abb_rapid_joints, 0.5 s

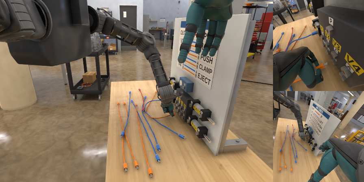R joints 107 62 -94 95 -53 75 148, 511 -243 513, -17 7 -98, 39 92 0, 96, tips 15 -12 123, 21 106 124, 4 106 125, -13 107 122. L joints 65 39 -115 85 -130 76 6, 480 317 21, 34 -5 -94, 36 -92 17, 1, tips 18 -35 106, 19 -58 108, 7 -45 63, -10 -43 56. Torso joints 569. Base. Camera 478 -629 575, -22 90 -38, 97 24 0
T_ROB_R: MoveAbsJ [107.2,62.2,-93.9,94.6,-52.9,74.6,148.1], vmax, fine, tool0;
T_ROB_R: g_MoveTo 96.0;
T_ROB_R: Set_thumb [15.0,-12.1,123.1];
T_ROB_R: Set_index [21.1,105.7,124.2];
T_ROB_R: Set_middle [4.0,106.3,125.3];
T_ROB_R: Set_ring [-12.5,106.7,121.6];
T_ROB_L: MoveAbsJ [64.9,39.0,-115.1,85.0,-130.4,75.7,6.2], vmax, fine, tool0;
T_ROB_L: g_MoveTo 1.0;
T_ROB_L: Set_thumb [18.5,-35.5,106.2];
T_ROB_L: Set_index [19.0,-58.5,108.0];
T_ROB_L: Set_middle [6.6,-44.6,63.2];
T_ROB_L: Set_ring [-10.0,-42.5,56.1];
Set_torso [569.4];
Set_base [0.0,0.0,0.0];

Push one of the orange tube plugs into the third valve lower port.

T_ROB_R: Set_thumb [14.9,-12.0,123.1];
T_ROB_L: MoveAbsJ [64.8,37.4,-114.1,80.5,-128.4,74.6,3.0], vmax, fine, tool0;
T_ROB_L: g_MoveTo 0.0;
T_ROB_L: Set_thumb [20.3,-56.1,92.4];
T_ROB_L: Set_index [22.1,-39.0,94.5];
T_ROB_L: Set_ring [-10.0,-42.5,56.0];
Set_base [0.1,0.0,0.0];
